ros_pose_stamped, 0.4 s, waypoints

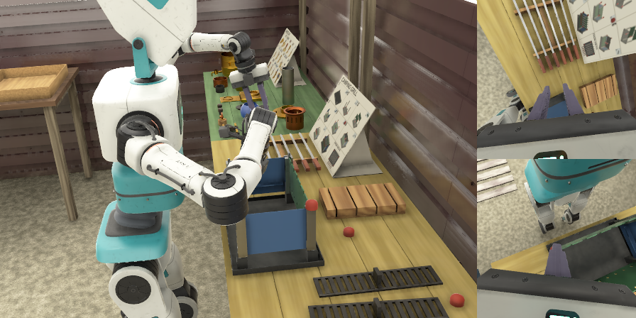R 273 -162 213, -29 17 -94, 49 87 1, 0. L 405 341 274, 24 0 -97, 95 -20 24, 34. Base. Camera 223 -1393 920, 5 90 -43, 100 -8 -6
right_pose: {position: {x: 0.2729, y: -0.1620, z: 0.2131}, orientation: {x: -0.248, y: -0.953, z: -0.047, w: 0.166}}
right_gripper: {position: 0.0000}
left_pose: {position: {x: 0.4046, y: 0.3414, z: 0.2744}, orientation: {x: 0.768, y: 0.628, z: 0.096, w: 0.078}}
left_gripper: {position: 0.0337}
base: {forward: 0.0000, left: 0.0000, turn_left: 0.000}

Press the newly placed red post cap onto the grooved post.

right_pose: {position: {x: 0.2731, y: -0.1624, z: 0.2120}, orientation: {x: -0.248, y: -0.953, z: -0.045, w: 0.167}}
right_gripper: {position: 0.0002}
left_pose: {position: {x: 0.4059, y: 0.3407, z: 0.2744}, orientation: {x: 0.769, y: 0.628, z: 0.095, w: 0.077}}
